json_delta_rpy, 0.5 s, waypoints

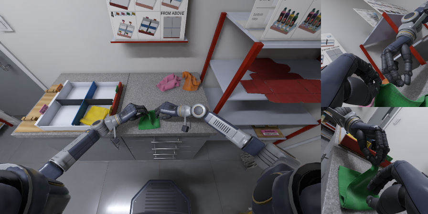R 479 6 64, 16 43 -89, 32 83 45, 7, tips 15 36 124, 24 58 126, 7 58 125, -10 40 66, -21 39 60. L 484 83 95, 42 -72 -56, -28 48 -83, 0, tips 15 -48 120, 23 -56 124, 5 -49 121, -10 -43 56, -22 -41 51. Base. Head 0 52. Camera 108 0 633, 61 0 -79, 0 -100 0

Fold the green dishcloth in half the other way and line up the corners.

{"right": {"position": {"x": -9.7, "y": -0.1, "z": 8.5}, "rotation": {"roll": -3.1, "pitch": 1.0, "yaw": -4.3}, "thumb": {"thumb_x": -0.1, "thumb_y": -0.1, "thumb_z": 0.7}, "index": {"index_x": 0.0, "index_y": -0.1, "index_z": 0.0}, "middle": {"middle_x": 0.0, "middle_y": -0.1, "middle_z": 0.1}, "ring": {"ring_x": 0.0, "ring_y": 0.4, "ring_z": -0.4}, "little": {"little_x": 0.4, "little_y": 0.5, "little_z": -0.9}}, "left": {"position": {"x": -17.5, "y": 19.3, "z": -26.0}, "rotation": {"roll": 12.2, "pitch": 7.1, "yaw": -5.0}, "thumb": {"thumb_x": 1.6, "thumb_y": -8.0, "thumb_z": -3.7}, "index": {"index_x": -0.6, "index_y": 5.9, "index_z": -2.7}, "middle": {"middle_x": 0.0, "middle_y": 0.1, "middle_z": -0.5}, "ring": {"ring_x": -0.6, "ring_y": 0.6, "ring_z": 0.3}, "little": {"little_x": 0.4, "little_y": 0.0, "little_z": 0.1}}, "base": {"forward": 0.2, "left": 0.0, "turn_left": 0.0}}
